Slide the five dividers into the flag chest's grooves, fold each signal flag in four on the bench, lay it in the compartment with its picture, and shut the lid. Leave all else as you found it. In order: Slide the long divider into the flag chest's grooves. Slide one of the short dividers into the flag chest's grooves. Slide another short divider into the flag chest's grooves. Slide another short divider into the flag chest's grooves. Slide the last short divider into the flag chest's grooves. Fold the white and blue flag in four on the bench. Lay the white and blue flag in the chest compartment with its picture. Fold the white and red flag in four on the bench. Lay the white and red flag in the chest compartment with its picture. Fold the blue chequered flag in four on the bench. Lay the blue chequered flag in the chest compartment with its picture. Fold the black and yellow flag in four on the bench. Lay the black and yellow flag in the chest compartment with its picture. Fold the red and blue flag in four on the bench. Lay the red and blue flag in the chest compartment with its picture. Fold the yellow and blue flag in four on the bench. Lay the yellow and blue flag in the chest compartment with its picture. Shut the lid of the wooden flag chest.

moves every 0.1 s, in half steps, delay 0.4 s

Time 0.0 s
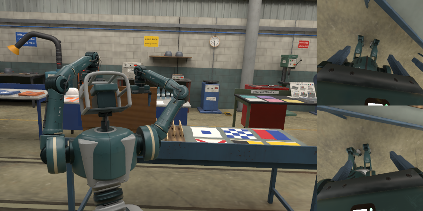C512 R475581603500600501592500538110e535555568 L409564583501600500592499538110e388541518

hold
B500501500
B500503499
B501506497
B502510495
B502513494
B502515492
B502518491
B503521490
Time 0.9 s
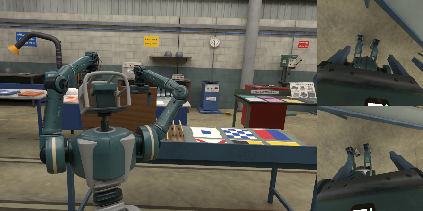C512 R475581603500600501593500538110e534555567 L408564583501600500593499538110e387541518

B503524489
B504526487
B504528486
B504530485
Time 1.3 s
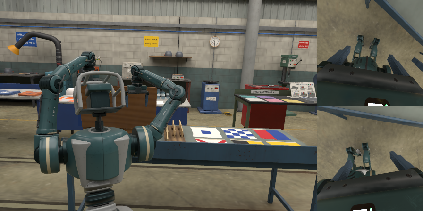C512 R470581600500600501594500535110e527555562 L403564582501600500594499535110e378541518

B505533484
B505535484
B505536483
B505536482
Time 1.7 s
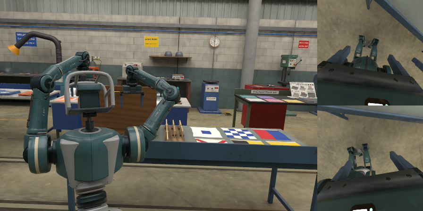C512 R463581597500600501595500532110e520555558 L396564581501600500595499532110e370541518

B506537482
B506538482
B506539481
B506540480
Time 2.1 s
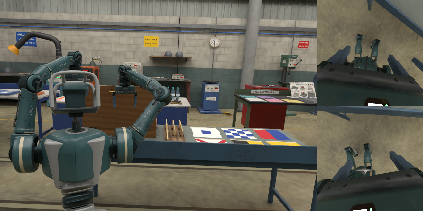C512 R453581593500600501596500527110e508555550 L385564580501600500596499527110e356541518

B506540481
B506539481
B505538481
B505537482
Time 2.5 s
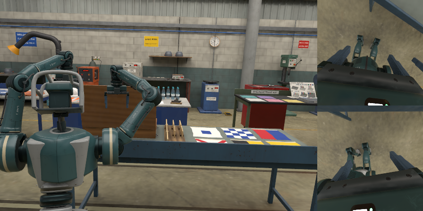C512 R440581588500600501598500521110e490555541 L371564580501600500598499521110e337541520

B505537482
B506536483
B505534484
B505532485
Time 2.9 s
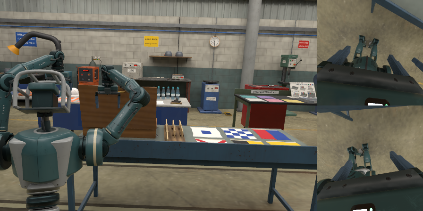C512 R430581585500600501599500516110e480555536 L361564580501600500599499516110e325541522

B504530485
B504528486
B504525487
B503523489
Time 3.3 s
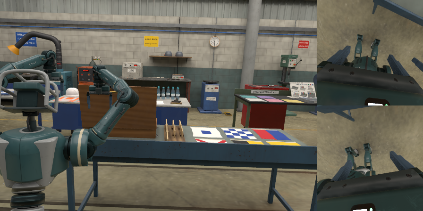C512 R419581582500600501599500511110e466555531 L349564581501600500599499511110e311541524

B503521490
B502518491
B502515493
B502512495
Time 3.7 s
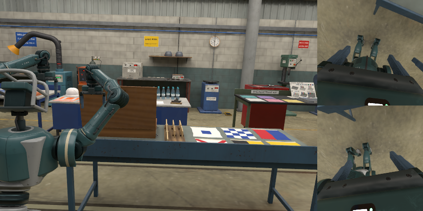C512 R410581580500600501600500507110e455555527 L341564582501600500600499507110e300541527

B501509496
B501505497
B500502498
B500501499
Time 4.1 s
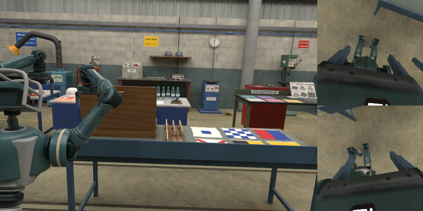C512 R404581579500600501600500504110e446555525 L334564583501600500600499504110e291541529

B500502498
B500504497
B500506495
B500507493
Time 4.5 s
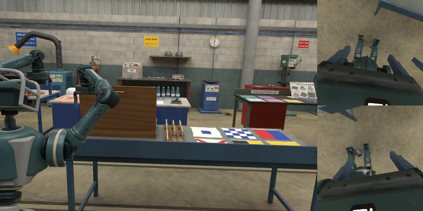C512 R402581579500600500600500503110e445555524 L333564583501600500600499503110e290541530

B500509491
B500510489
B500512488
B500514486
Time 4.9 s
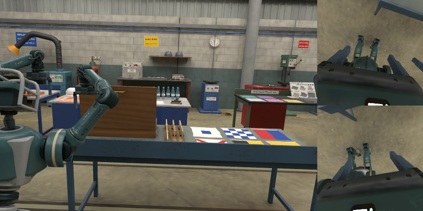C512 R402581578500600501600500502110e443555523 L332564583501600500600499502110e289541531

B500515485
B501516484
B501518482
B500520480
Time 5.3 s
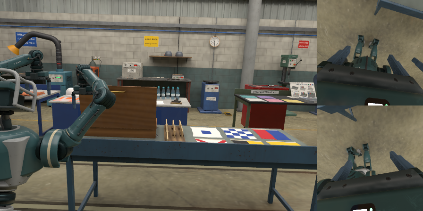C512 R400581576500600500600500499110e441555520 L331564583501600500600499499110e286541532

B500521479
B500523477
B501524476
B501525475
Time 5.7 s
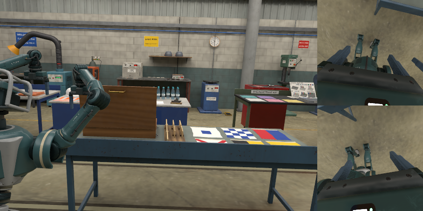C512 R397581573500600500600500494110e435555515 L328564584501600500600499494110e281541535

B501526473
B501527472
B501529471
B500530470
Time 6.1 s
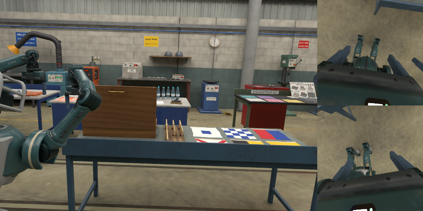C512 R392581569500600500599500487110e426555508 L325564584501600500599499487110e274541538

B500531469
B501532468
B501534466
B501534466
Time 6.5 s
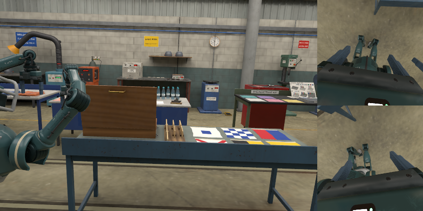C512 R386581564500600500597500478110e412555500 L320564586501600500598499478110e264541546

B501535465
B502536464
B502537462
B501537462
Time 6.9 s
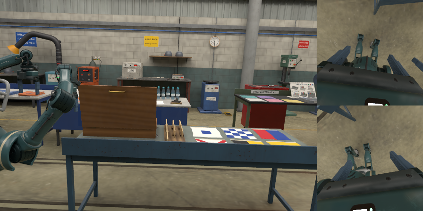C512 R379581560500600500595500469110e401555494 L315564587501600499595499470110e257541551

B501538462
B501539461
B501540460
B502540460
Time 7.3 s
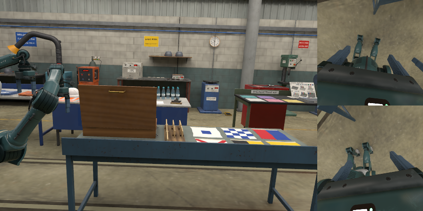C512 R370581556500600500591500459110e385555488 L310564590501600499591499459110e248541561

B502540460
B502540459
B501541459
B501541459
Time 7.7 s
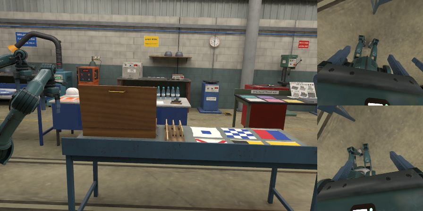C512 R359581552500600500585500447110e362555483 L304564594501600499585499447110e238541575

B501541459
B502541458
B502541459
B502540459
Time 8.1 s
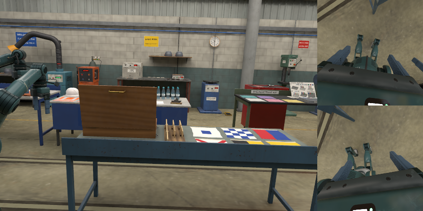C512 R350581550500600500579500438110e348555481 L299564598500600499579499438110e232541584

B501541459
B501541459
B501540460
B502540460
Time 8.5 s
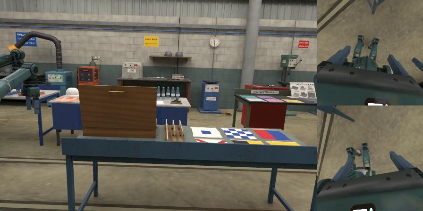C512 R339581549501600500570500429110e328555481 L295564603500600499571499429110e227541598

B502540460
B502539460
B501538462
B501538462
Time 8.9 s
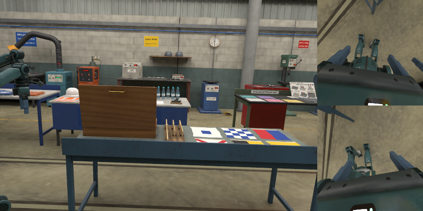C512 R326581550501600500560500420110e304555484 L290564609500600499560499420110e222541615

B501537463
B501536463
B501536464
B501534466
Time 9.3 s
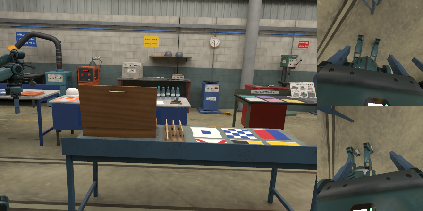C512 R317581551501600500551500414110e290555487 L288564614500600499551499414110e220541626

B501533466
B501533466
B501532468
B501532469
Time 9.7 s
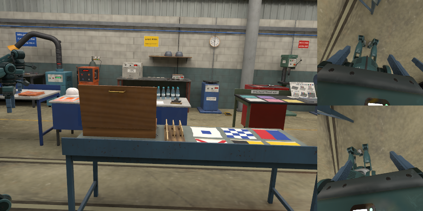C512 R307581554501600500541500409110e274555494 L285564620500600499541499409110e220541639

B501530470
B501529471
B501527472
B501526474
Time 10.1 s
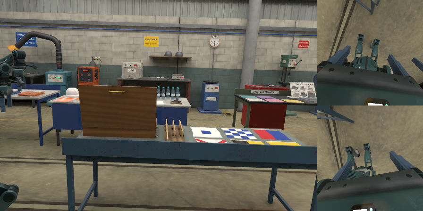C512 R299581557501600500531500405110e259555501 L284564625500600499532499405110e220541651

B500525475
B500523476
B500522478
B501521479
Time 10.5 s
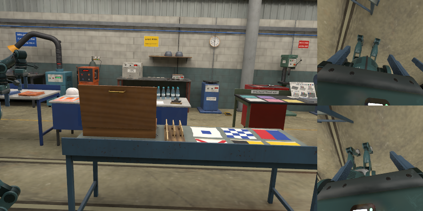C512 R292581561501600500522500402110e245555510 L283564630500600499522499402110e223541663

B501519481
B500517483
B500516484
B500515485
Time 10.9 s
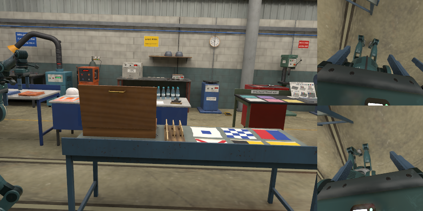C512 R287581564501600500516500401110e238555515 L282564633500600499516499401110e224541669

B500514486
B500511488
B500510490
B500508492
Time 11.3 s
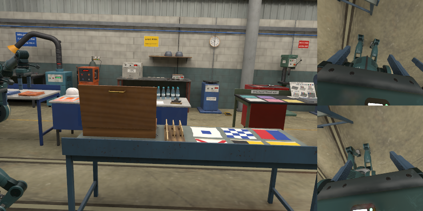C512 R283581567501600500510500401110e232555520 L282564637500600499511499401110e226541675

B500507494
B500505495
B500503496
hold
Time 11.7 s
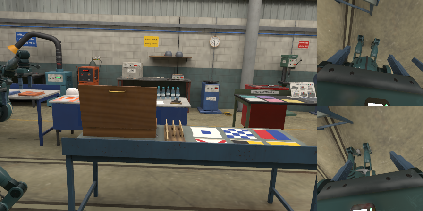C512 R280581569501600500507500400110e228555524 L282564638500600499507499400110e227541679

B500501500
B500503500
B500505500
B500506500
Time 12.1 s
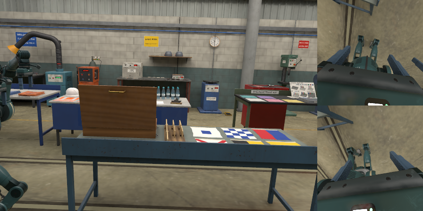C512 R279581570501600500505500400110e226555526 L282564639500600499505499400110e228541681

B500508500
B500511500
B500513500
B500515500
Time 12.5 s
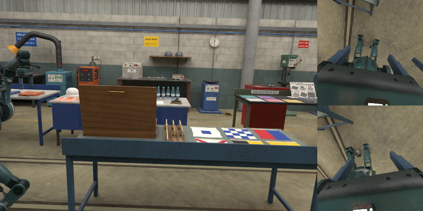C512 R279581571501600500505500400110e226555527 L282564640500600499505499400110e228541682

B500517500
B500519500
B500520500
B500522500
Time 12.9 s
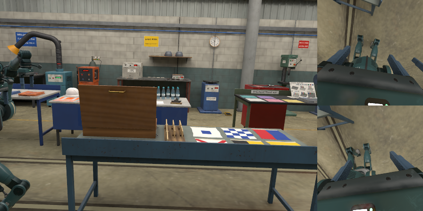C512 R279581576500600500505500400110e226555532 L282564645500600499505499400110e228541687

B500524500
B500525500
B500527500
B500529500
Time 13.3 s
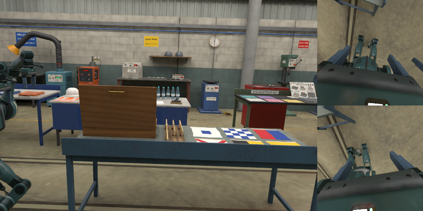C512 R279581584501600500505500400110e225555540 L282564653500600499505499400110e228541695

B500530500
B500532500
B500533500
B500535500
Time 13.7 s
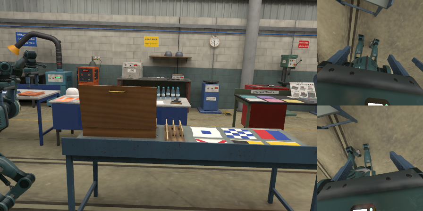C512 R278581594500600500505500400110e225555551 L281564664500600499505499400110e227541706

B500536500
B500536500
B500536500
B500538500
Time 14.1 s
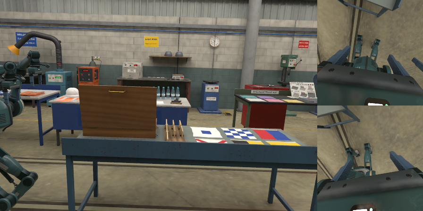C512 R277581610500600500505500400110e224555568 L280564679500600499505499400110e226541723

B500539500
B500540500
B500540500
B500540500
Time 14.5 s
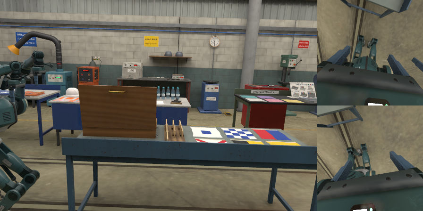C512 R277581626500600500505500400110e223555584 L280564695500600499505499400110e225541739

B500540500
B500540500
B500540500
B500541500
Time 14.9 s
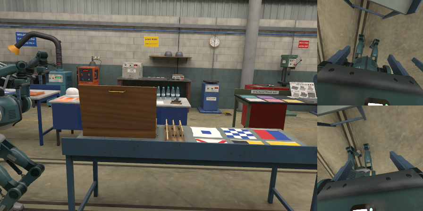C512 R276581644501600500505500400110e222555602 L279564713500600499505499400110e225541757

B500540500
B500540500
B500540500
B500538500
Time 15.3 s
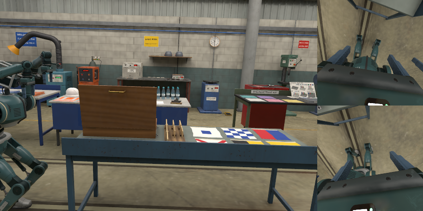C512 R275581661501600500505500400110e221555619 L278564730500600499505499400110e224541775

B500538500
B500537499
B501537499
B500536500
